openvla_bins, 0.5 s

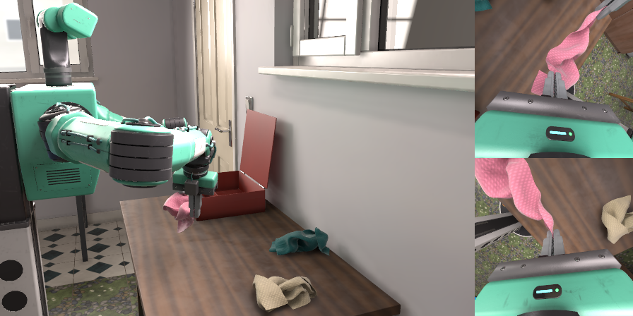R -115 148 1158, -5 91 42, 98 13 -16, 2. L -169 101 1332, 17 95 -26, -69 -7 -72, 3. Base. Camera 618, -2 -97 -23

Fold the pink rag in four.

123 84 177 144 78 107 0 121 86 179 152 177 123 4 128 128 128
